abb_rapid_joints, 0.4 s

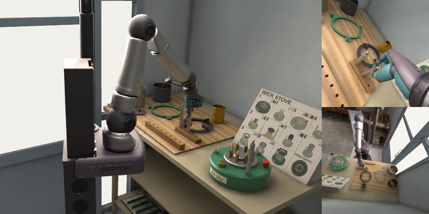R joints -28 13 1 118 50 19 -66, 428 268 141, 2 3 -100, 63 78 3, 3, tips 14 34 124, 16 60 125, 7 44 63, -10 42 56, -22 41 51. Torso joints 616. Base. Camera -98 -1204 776, 23 90 -37, 97 -22 6
MoveAbsJ [-27.6,13.3,0.8,117.8,49.8,18.5,-66.4], vmax, fine, tool0;
g_MoveTo 2.9;
Set_thumb [14.4,34.2,124.2];
Set_index [15.5,59.7,125.5];
Set_middle [6.8,44.4,63.3];
Set_ring [-10.1,41.5,56.2];
Set_little [-21.6,41.2,51.5];
Set_torso [615.6];
Set_base [0.0,0.0,0.0];

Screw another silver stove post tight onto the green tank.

MoveAbsJ [-26.7,9.5,-2.9,113.6,43.0,29.0,-63.8], vmax, fine, tool0;
g_MoveTo 0.0;
Set_thumb [17.6,54.1,116.7];
Set_index [19.4,40.6,117.9];
Set_middle [6.8,45.4,62.6];
Set_ring [-10.2,42.6,55.6];
Set_little [-21.4,41.6,51.0];
Set_base [-0.1,-0.1,0.0];
